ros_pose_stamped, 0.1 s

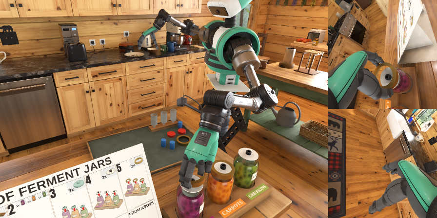R 433 -215 1272, -1 0 -100, 100 -7 -1, 96, tips 15 -12 123, 21 106 124, 4 106 125, -13 107 122, -28 104 102. L 274 768 1112, 0 0 -100, -53 -85 0, 66, tips 15 -6 124, 24 -87 125, 6 -87 125, -10 -42 56, -22 -41 51. Base. Camera 371 1212 1547, -3 -89 -46, -100 3 1
right_pose: {position: {x: 0.4327, y: -0.2151, z: 1.2723}, orientation: {x: -0.733, y: -0.681, z: 0.003, w: 0.000}}
right_gripper: {position: 0.0960}
right_thumb: {thumb_x: 0.0150, thumb_y: -0.0121, thumb_z: 0.1231}
right_index: {index_x: 0.0211, index_y: 0.1057, index_z: 0.1242}
right_middle: {middle_x: 0.0040, middle_y: 0.1063, middle_z: 0.1253}
right_ring: {ring_x: -0.0125, ring_y: 0.1067, ring_z: 0.1216}
right_little: {little_x: -0.0281, little_y: 0.1044, little_z: 0.1022}
left_pose: {position: {x: 0.2742, y: 0.7682, z: 1.1124}, orientation: {x: 0.961, y: -0.277, z: 0.001, w: 0.002}}
left_gripper: {position: 0.0665}
left_thumb: {thumb_x: 0.0153, thumb_y: -0.0058, thumb_z: 0.1242}
left_index: {index_x: 0.0238, index_y: -0.0873, index_z: 0.1253}
left_middle: {middle_x: 0.0063, middle_y: -0.0872, middle_z: 0.1251}
left_ring: {ring_x: -0.0103, ring_y: -0.0420, ring_z: 0.0565}
left_little: {little_x: -0.0218, little_y: -0.0413, little_z: 0.0513}
base: {forward: 0.0000, left: 0.0000, turn_left: 0.000}

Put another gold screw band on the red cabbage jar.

right_pose: {position: {x: 0.4327, y: -0.2149, z: 1.2726}, orientation: {x: -0.733, y: -0.681, z: 0.003, w: 0.000}}
right_thumb: {thumb_x: 0.0149, thumb_y: -0.0120, thumb_z: 0.1231}
left_pose: {position: {x: 0.2741, y: 0.7687, z: 1.1091}, orientation: {x: 0.961, y: -0.277, z: 0.001, w: 0.001}}
left_gripper: {position: 0.0516}
left_thumb: {thumb_x: 0.0161, thumb_y: -0.0234, thumb_z: 0.1233}
left_index: {index_x: 0.0230, index_y: -0.0767, index_z: 0.1251}
left_middle: {middle_x: 0.0063, middle_y: -0.0786, middle_z: 0.1241}
left_ring: {ring_x: -0.0105, ring_y: -0.0422, ring_z: 0.0563}
left_little: {little_x: -0.0211, little_y: -0.0405, little_z: 0.0520}
base: {forward: 0.0001, left: 0.0001, turn_left: 0.000}
